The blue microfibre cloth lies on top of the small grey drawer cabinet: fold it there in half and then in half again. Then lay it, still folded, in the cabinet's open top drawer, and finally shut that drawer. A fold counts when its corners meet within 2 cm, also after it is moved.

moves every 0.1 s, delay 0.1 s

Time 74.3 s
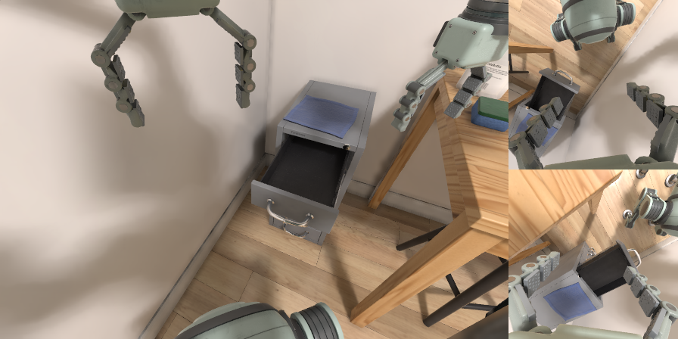C545 R579558340500600500405500468116e622482268 L481537314500600500405500468116e413461265

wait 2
R501499502501500501500
R502498505501499503500
R503496508502499505500e508514498
R504496511503498507500e511520498
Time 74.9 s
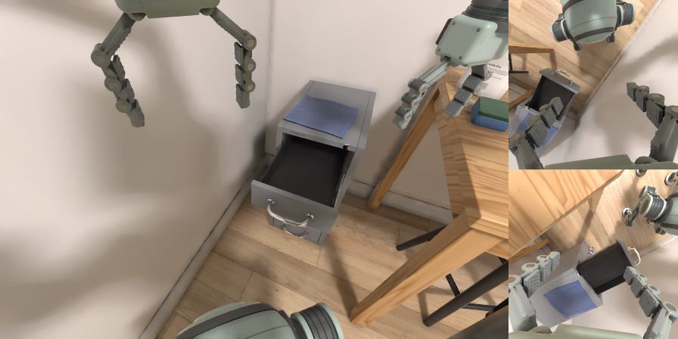C545 R580558341497600501406497467116e623483268 L481537314500600500405500468116e413461265

R504495514503497508500e512523498
R504494516504496509500e512527500
R504494518505495511500e512531501
R502494520506494512500e511534505
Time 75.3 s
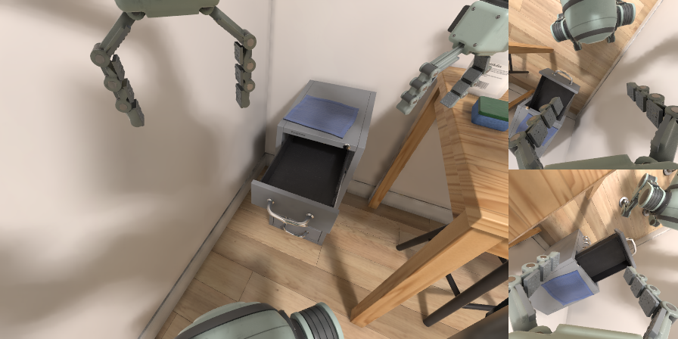C545 R582555348483598507408487462116e628493267 L481537314500600500405500468116e413461265

R499495523506493512500e509537510
R496495525507491512500e505536515
R493494526507489512500e502537518
R489492526508488512500e499536522
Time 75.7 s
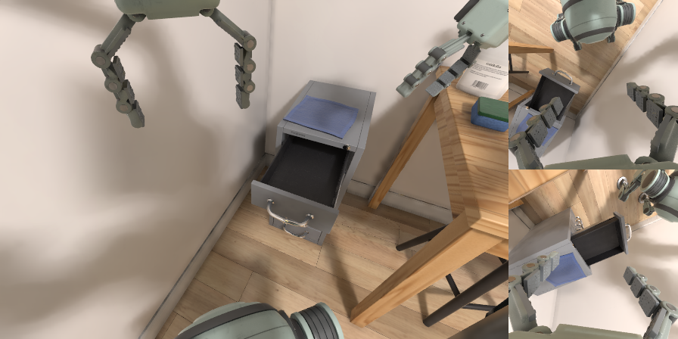C545 R581552358463592513418474449116e632509271 L481537314500600500405500468116e413461265

R484490527509487511500e496532526
R480488528509486510500
R477487527509486509500
R474485525509486508500e485516531 Le501500500
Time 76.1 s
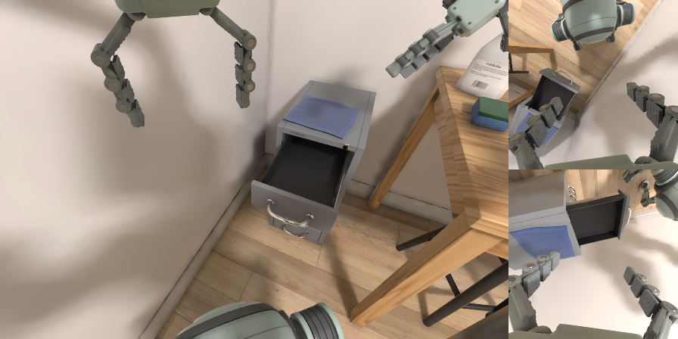C545 R574548371445582514436470429116e630524283 L481537314500600500405500468116e413461265

R473481523510486507500e484509530
R472478521510486506500e483504529
R473479518509488505500e483500527
R475479515508489503500e484496523
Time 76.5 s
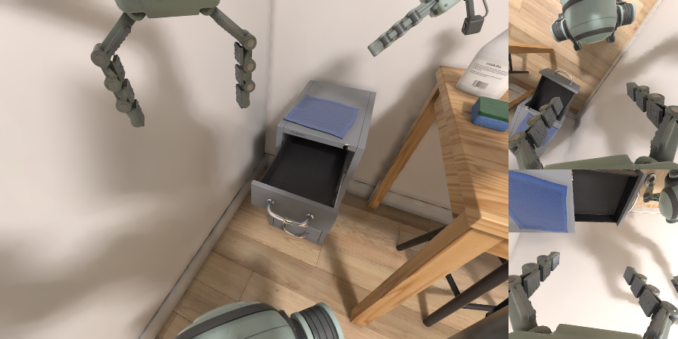C545 R562539381434574512457475413116e623530297 L481537314500600500405500468116e413461264

R478481512508490502500e485496520
R481483509507492502500e488496515
R486486506505494502500e490497512
R490490504503496501500e493497508
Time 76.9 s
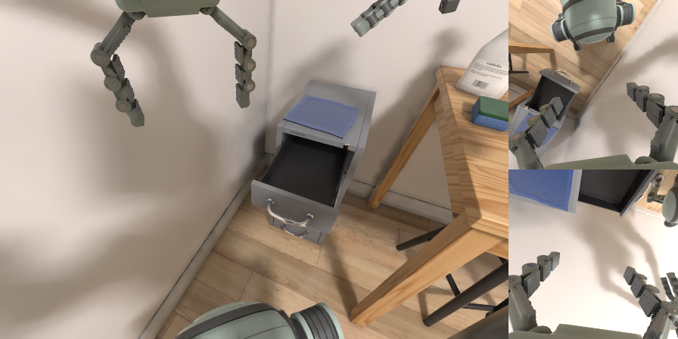C545 R552531386430571510471484406116e616528307 L481537314500600500405500468116e413461264

R494495503502498500500e496498504
hold
hold
hold
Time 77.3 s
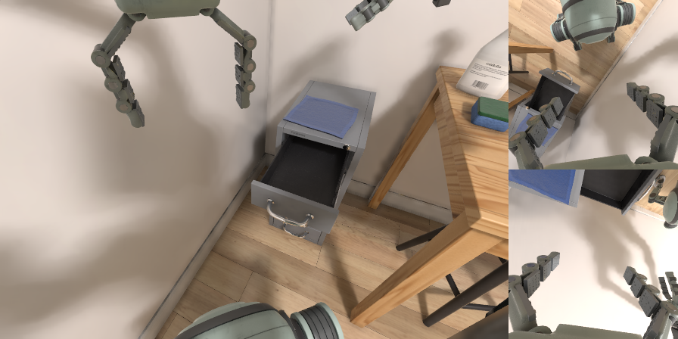C545 R550529387430571509474486405116e613527310 L481537314500600500405500468116e413461265

R500501500
R498505503499500499500
R496513507497501496500e494498507
R493523511495502492500e490495511
R492530513493503489500e486493514 Le500500501
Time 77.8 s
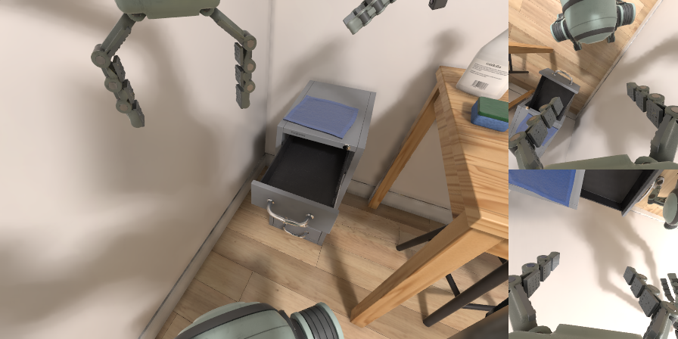C545 R549532388432573508473485405116e612527311 L481537314500600500405500468116e413461265

R493534515492503486500e482491517 Le500502501
R496536516493504482500e478490518
R499535516494505480500e477485518
R504530516495505478500e475483517
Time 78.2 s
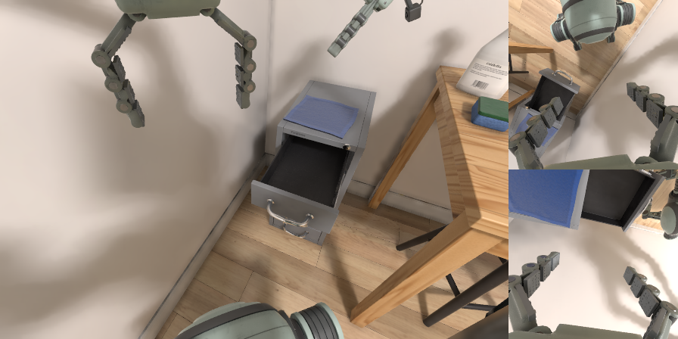C545 R547546395449586501465481409116e604523318 L481537314500600500405500468116e413461265

R510523516497505478500e476482514
R514517515499506478500e479482510
R516509513500506480500e481483508
R515503510501505483500e484486507
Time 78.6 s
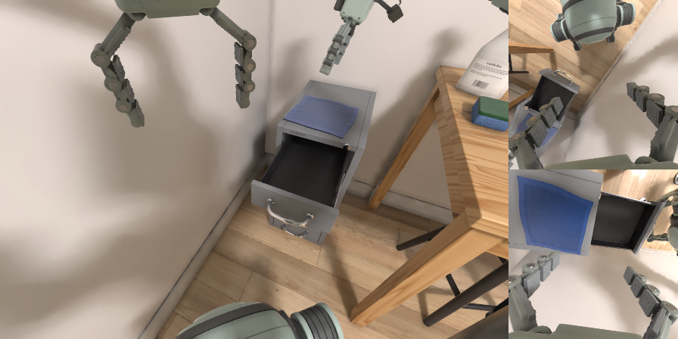C545 R551558402480598498452489413116e594515325 L481537314500600500405500468116e413461265

R513500508501504487500e488490504
R508499505501502492500e493493502
R503499502501501497500
hold
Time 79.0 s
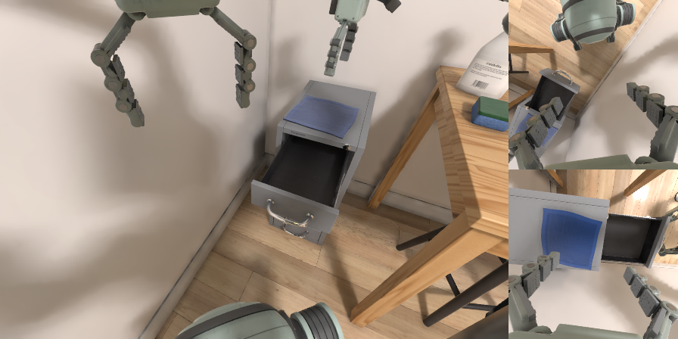C545 R556558405499600500446499416116e588510327 L481537314500600500405500468116e413461265

hold
hold
R498510500500500500489
R496521500501500500466
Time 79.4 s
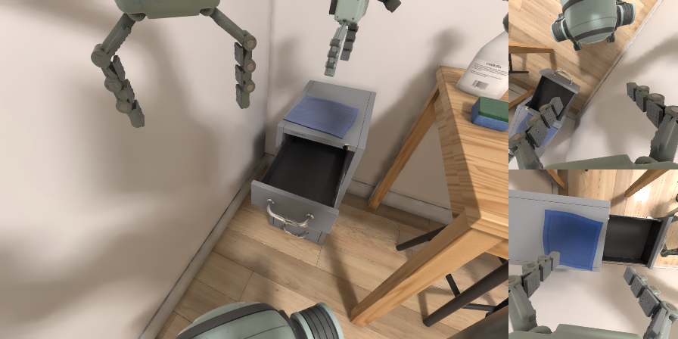C545 R556559405500600500445500416116e588510327 L481537314500600500405500468116e413461265

R494532500501500499500
R492540500501500499460
R490549501502500499460
R490553501502499499460e501517500
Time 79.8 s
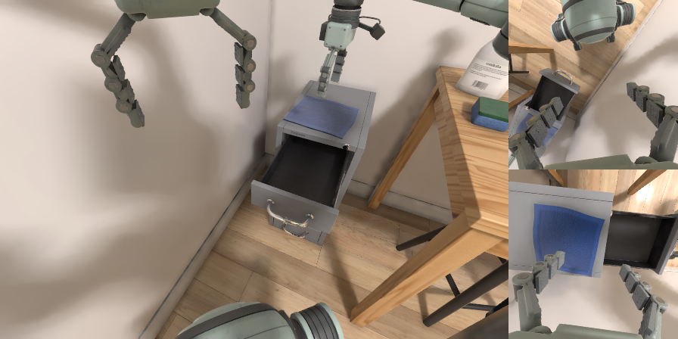C545 R553574405502600502445502416097e589516328 L481537314500600500405500468116e413461265

R491549500502499499460
R494540500502500500464
R497530500
R499520500
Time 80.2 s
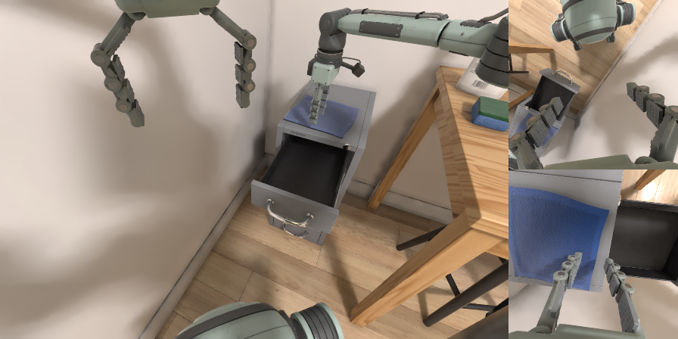C545 R550595405503600504446505416040e589524328 L481537314500600500405500468116e413461265

R500510500
R500502500500500500500
hold
hold
R500506500
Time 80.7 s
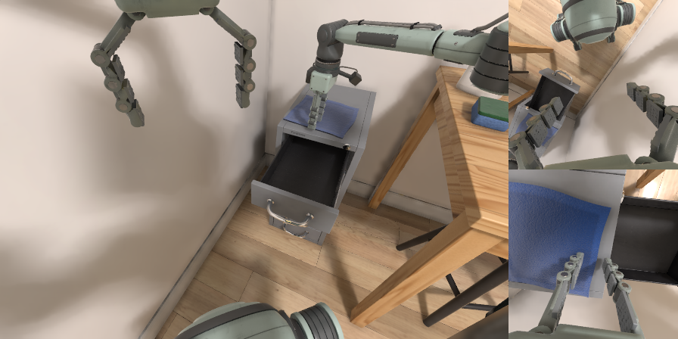C545 R550598406503600504446505416040e588526329 L481537314500600500405500468116e413461265

R500512500
R500513500
R500509500
R499506500
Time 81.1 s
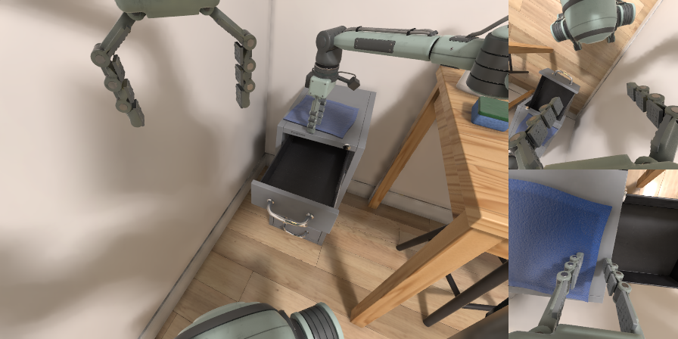C545 R550602406503600504446505416040e588528329 L481537314500600500405500468116e413461265

hold
hold
R500505500
R499503500500500500460
hold
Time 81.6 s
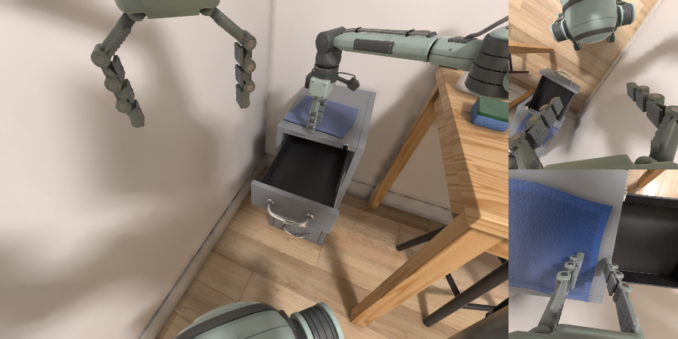C545 R550602406503600504446505416040e588528329 L481537314500600500405500468116e413461265

hold
hold
hold
hold
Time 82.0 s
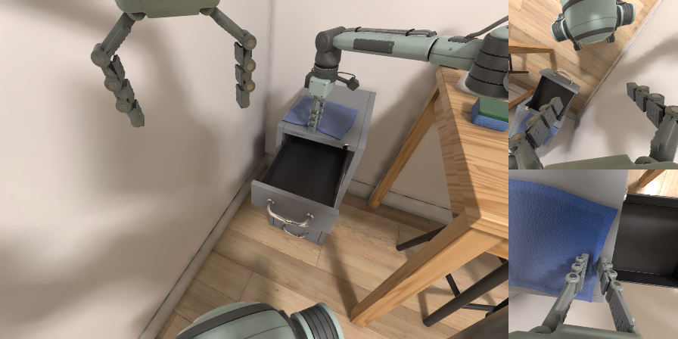C545 R550602406503600505445506416014e588528329 L481537314500600500405500468116e413461265

hold
hold
hold
hold
R501495497
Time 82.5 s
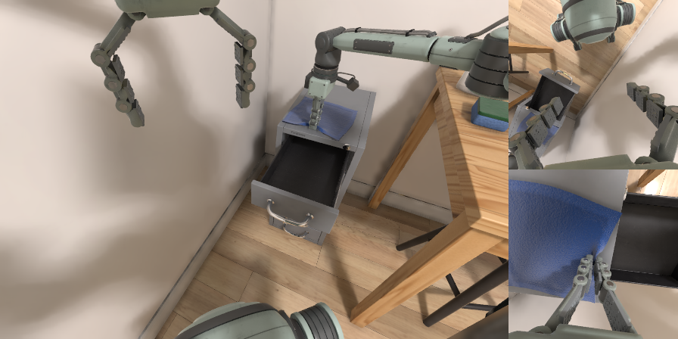C545 R550602406503600505445506416004e588528329 L481537314500600500405500468116e413461265

R500486495499499500500e504491499
R499477493499498501500e506487497
R498472491498497501500
R499472489497496501500
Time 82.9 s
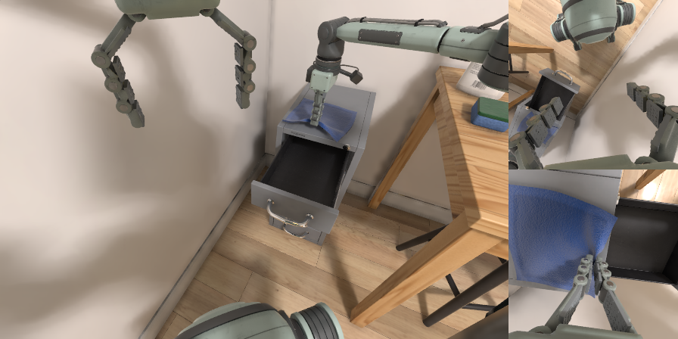C545 R549595403502600504447505415004e590525328 L481537314500600500405500468116e413461265

R498474488497496501500
R498479489497496501500
R499485492498497501500
R499493496
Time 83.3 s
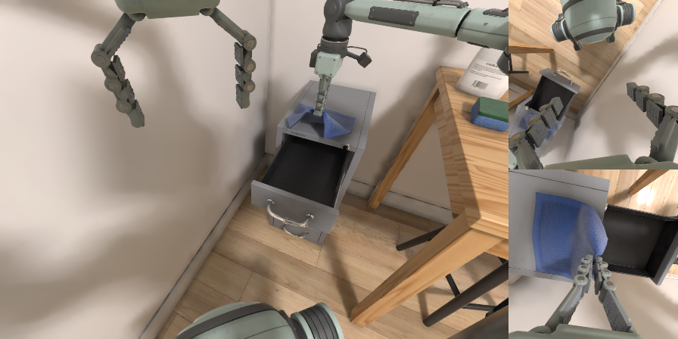C545 R549585399500600501452501412004e593521326 L481537314500600500405500468116e413461265

hold
hold
hold
hold
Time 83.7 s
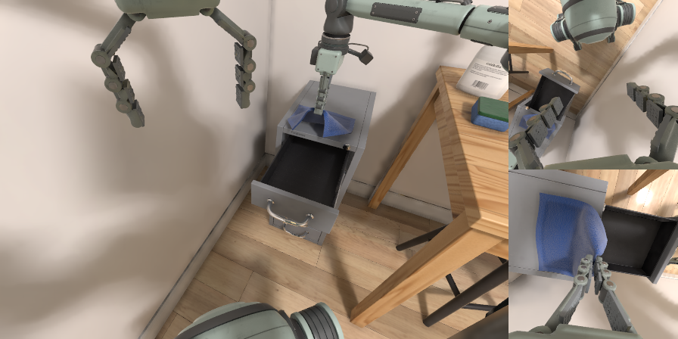C545 R548583398500600500453500412004e593520326 L481537314500600500405500468116e413461265

hold
hold
hold
hold
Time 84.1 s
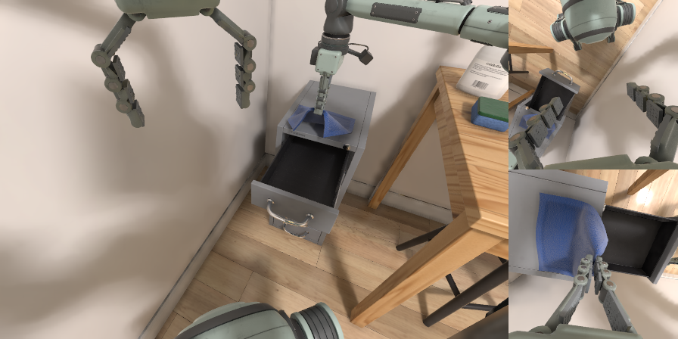C545 R548584398500600500453500412004e593520326 L481537314500600500405500468116e413461265

hold
R503498508499500500500
R507496517
R510500524500501500500
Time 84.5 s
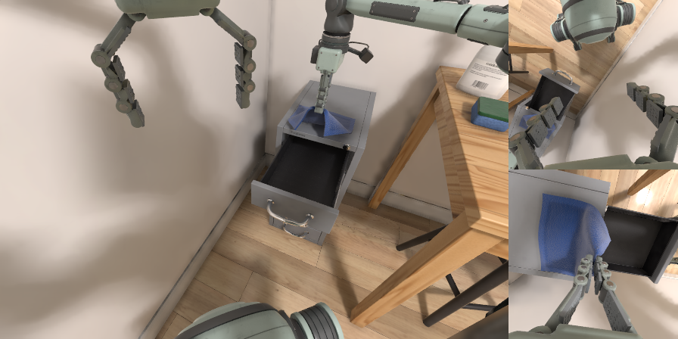C545 R549583401500600499453500412004e592520326 L481537314500600500405500468116e413461265

R512505527501501500500
R512511528502500500500
R511515528503500500500
R511519526506500500500
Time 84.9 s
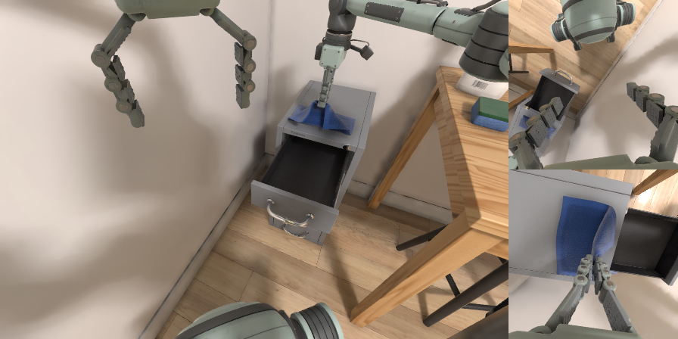C545 R555586412500600500452500412004e584522331 L481537314500600500405500468116e413461265

R511521524508500499500
R510523522510500499500e498508501 Le501500500
R508523520510500499500
R507519515508500500500
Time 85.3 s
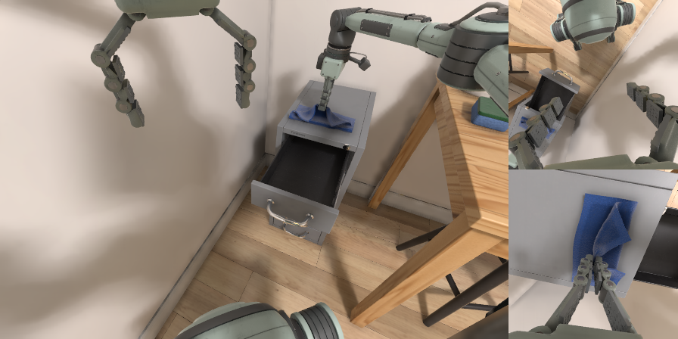C545 R559595422501599512452511413004e579526333 L481537314500600500405500468116e413461265

R505514509506500500500
R502507504
hold
R500500501
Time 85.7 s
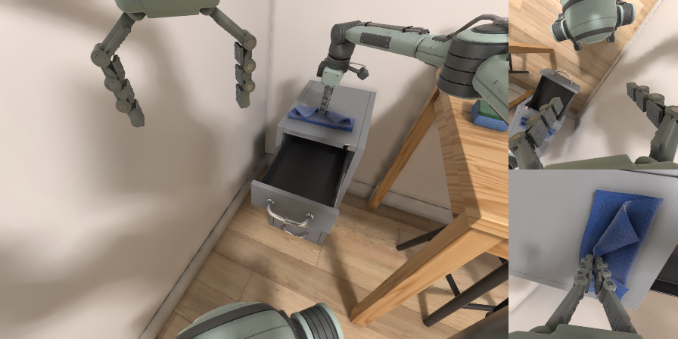C545 R561600426501598518452516414004e580529332 L481537314500600500405500468116e413461265

hold
R500501500
hold
R501500500500500500511
hold
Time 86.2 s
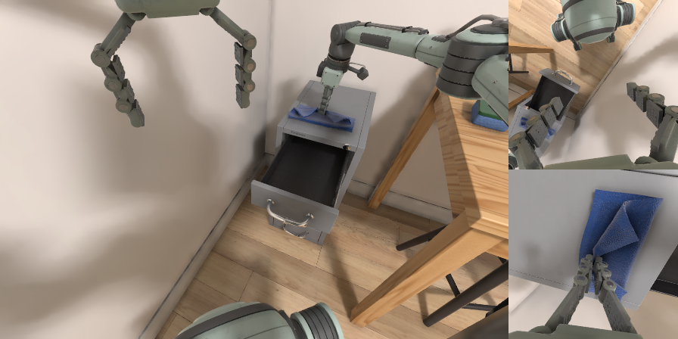C545 R561600426501598518452516414004e580529332 L481537314500600500405500468116e413461265

R500499500500500500521
hold
R500498500501500500526
R500497500
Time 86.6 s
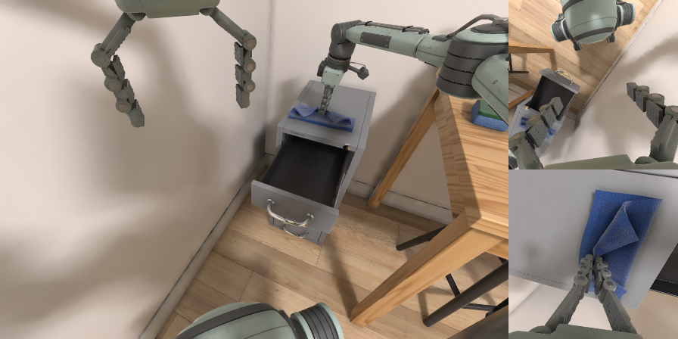C545 R561600426501598518452516414005e580529332 L481537314500600500405500468116e413461265

R500495500
R499489500
R500482500500499499500
R502478498500493499500
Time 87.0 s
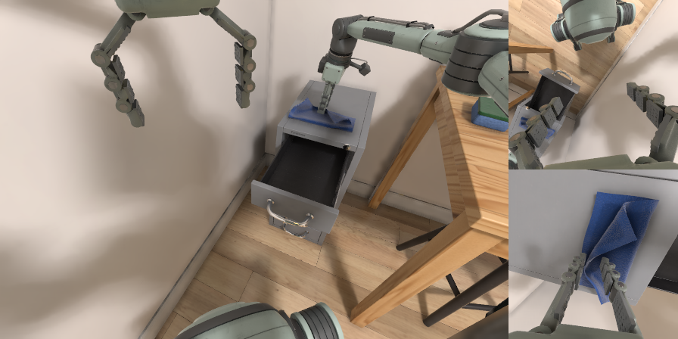C545 R561596426501598519452517414030e581528332 L481537314500600500405500468116e413461265

R505477495500484499500
R508484492499477498500
R509491491499472498504e513494495
R510496490498469498500
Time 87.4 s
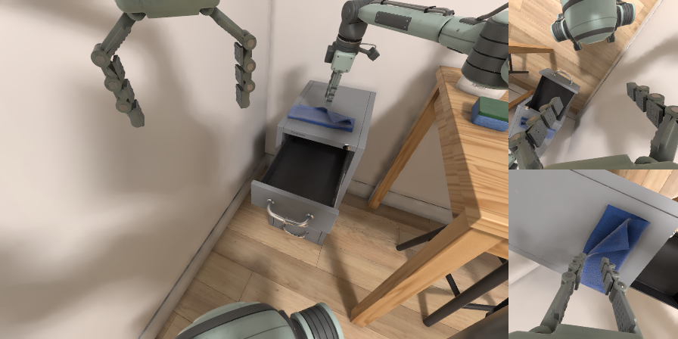C545 R563588423498598519477518404030e585524330 L481537314500600500405500468116e413461265

R510496490498469498500
R509496490498469497500
R509496490499469497506
R510496490499469498500
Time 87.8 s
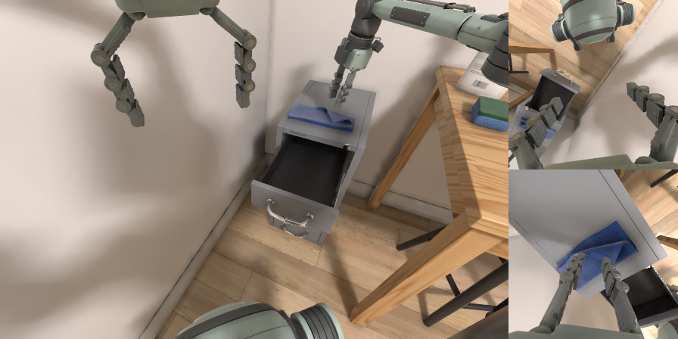C545 R568586419494599514525515404036e590523328 L481537314500600500405500468116e413461265

R510496490498469498500e506498496
R510496490498469498500e505496496
R509496490498469497500e504496496
R509496491499471497500
